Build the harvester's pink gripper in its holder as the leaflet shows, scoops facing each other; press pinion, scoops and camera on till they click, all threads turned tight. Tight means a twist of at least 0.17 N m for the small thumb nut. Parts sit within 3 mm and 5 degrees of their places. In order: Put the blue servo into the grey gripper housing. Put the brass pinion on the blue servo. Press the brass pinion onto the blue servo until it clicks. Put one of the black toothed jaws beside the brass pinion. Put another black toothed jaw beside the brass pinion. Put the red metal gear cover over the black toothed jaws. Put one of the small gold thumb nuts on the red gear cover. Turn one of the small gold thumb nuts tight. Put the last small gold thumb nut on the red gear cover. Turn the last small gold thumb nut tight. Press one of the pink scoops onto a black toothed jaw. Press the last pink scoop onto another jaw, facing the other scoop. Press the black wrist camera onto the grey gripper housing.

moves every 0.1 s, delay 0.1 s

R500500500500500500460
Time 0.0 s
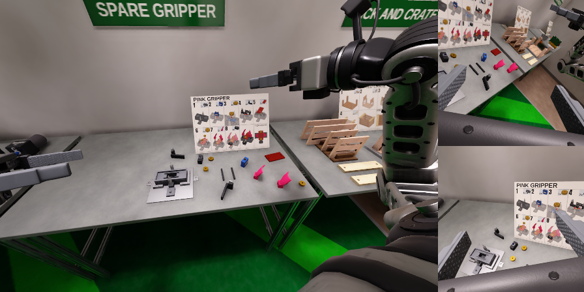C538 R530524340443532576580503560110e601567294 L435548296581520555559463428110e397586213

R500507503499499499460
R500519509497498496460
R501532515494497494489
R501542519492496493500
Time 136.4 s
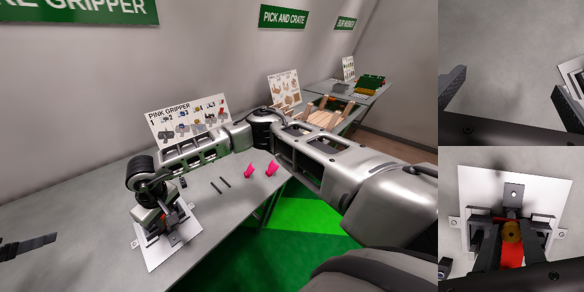C538 R461615298500600500441500420024e528546321 L394591278494581559600500510110e391574179

R501500501500556500500
R501500501500557500500
R501500501500557500500
R501500501500556500500
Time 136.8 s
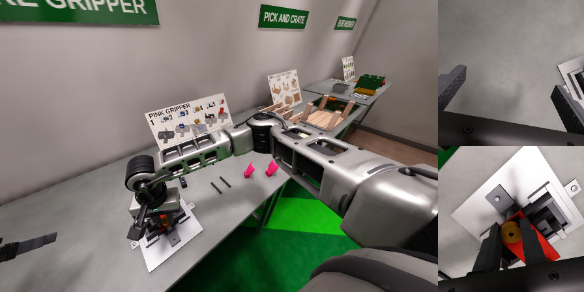C538 R461615298500600500401500490024e529549321 L394591278494581559600500510110e391574179

R501500502500556500500
R501500502500556500500
R502501501500556499500
R502501501500556499500
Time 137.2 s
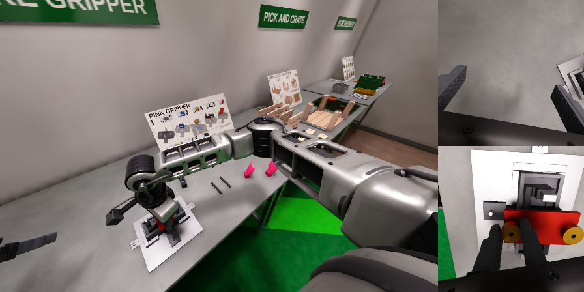C538 R461615298499600500424500565024e529552320 L394591278494581559600500510110e391574179

R502501501500556499500
R502500501500556500500
R502500501500556499500
R502500501500556499500
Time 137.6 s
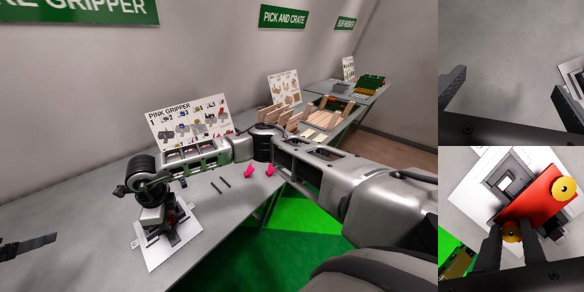C538 R461615298499600500496500600024e530555320 L394591278494581558600500510110e391574179

R502500500500556499500
R501500500500557500500
R501500501500556500500
R501500501500556500500
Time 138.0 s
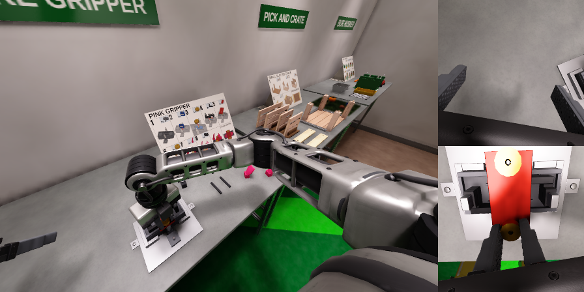C538 R461615298500600500571501570022e530559318 L394591278494581558600500510110e391574179

R501500501500556499500
R501500501500556499500e500515493
R501500501500556499500
R501500501500556499500
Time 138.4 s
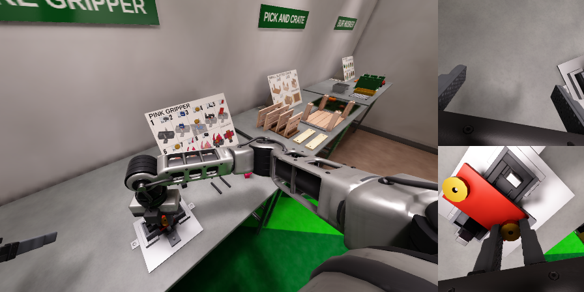C538 R461615298499600500600500496022e531565316 L394591278494581559600500510110e391574179

R502500501500556499500
R502500501500556499500
R502500501500544499500
R502500501500522499500
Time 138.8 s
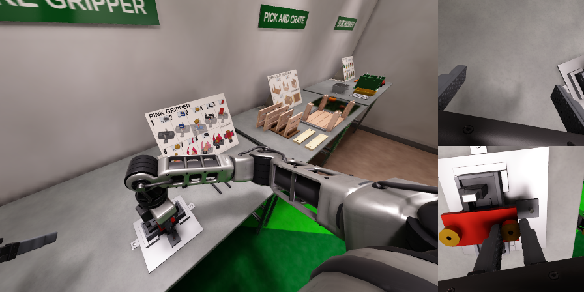C538 R461615298499600500566500425022e531570313 L394591278494581558600500510110e391574179

hold
R502500501500501499500
hold
hold
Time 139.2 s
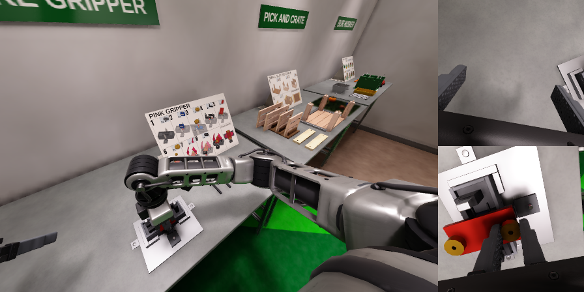C538 R461615298499600500557500418022e531572312 L394591278494581559600500510110e391574179

R502500501500499499510
R502500501500499499509
hold
hold
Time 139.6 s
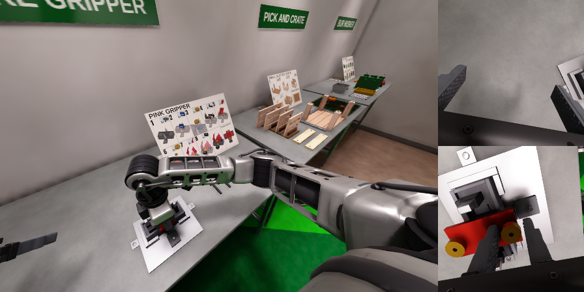C538 R461615298500600500557500418031e531572312 L394591278494581558600500510110e391574179

R499500499500488500500
R499500499500466500500
R500500500500450500500
R501500500500444500500
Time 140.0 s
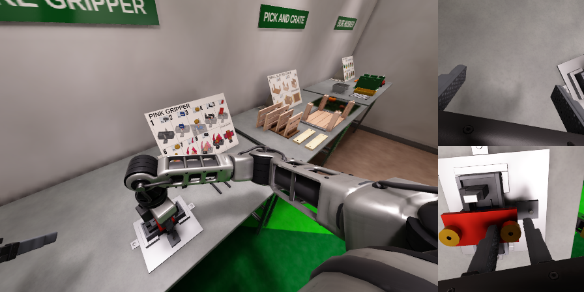C538 R461615298500600500580500441031e531570313 L394591278494581558600500510110e391574179

R500500500500444501500
R500500500500444501500
R500500500500444500500
R500500500500444500500
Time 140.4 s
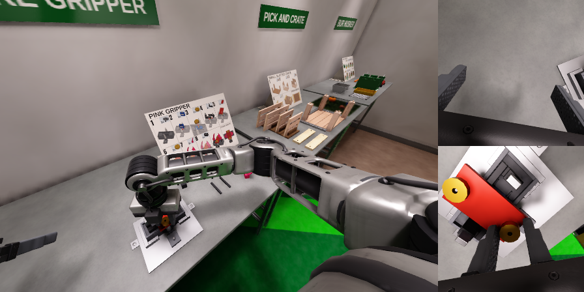C538 R461615298500600500598500519031e531565316 L394591278494581558600500510110e391574179

R500500500500444500500
R500500500500444500500
R500500500500444500500
R500500500500444500500
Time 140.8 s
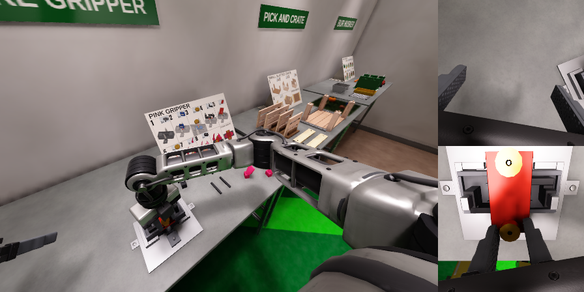C538 R461615298500600500553500585031e530560318 L394591278494581558600500510110e391574179

R500499500500444500500
R500499500499444500500
R500500500499444500500
R500500500500445501500
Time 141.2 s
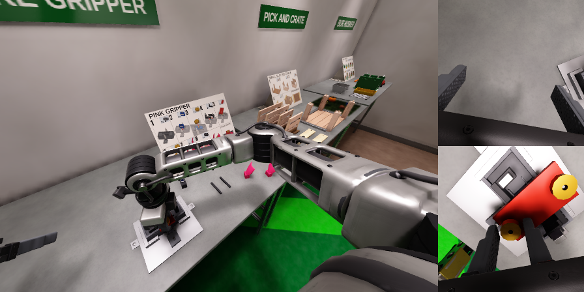C538 R461615298500600500474500597031e530555320 L394591278494581558600500510110e391574179

R500500500500444501500
R500500500500444500500
R500500500500444500500
R500500500500444500500
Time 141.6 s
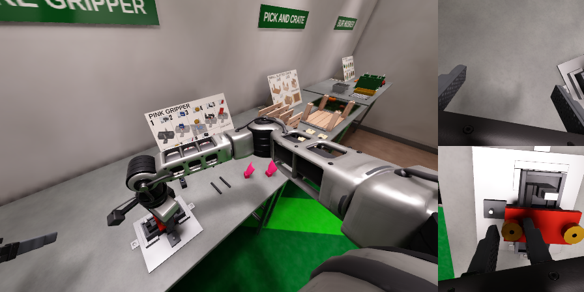C538 R461615298500600500412500547031e529552320 L394591278494581558600500510110e391574179

R500500500500444500500
R500500500500444500500
R500500500500444500500
R500500500500444500500
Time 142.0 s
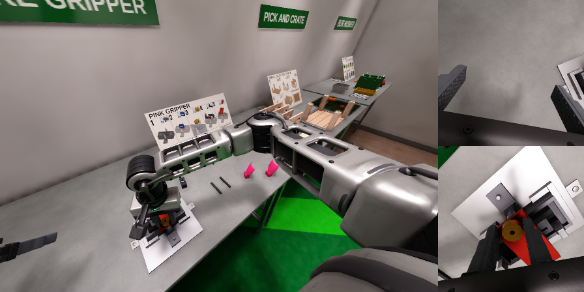C538 R461615298500600500406500467031e529548321 L394591278494581558600500510110e391574179

R500500500500444500500
R500500500500444500500
R500500500500444500500
R500499500500444500500
